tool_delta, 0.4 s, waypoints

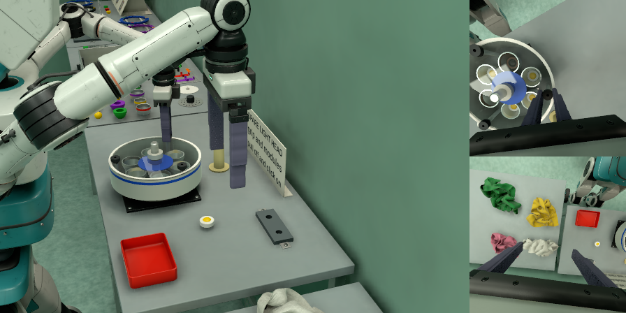R -14 462 855, 0 100 0, -27 0 96, 128. L -202 746 1538, 0 100 0, 1 0 100, 24. Camera 866, 0 47 88, 100 0 0

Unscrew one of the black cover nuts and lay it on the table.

R500500500 L500500500500500460490
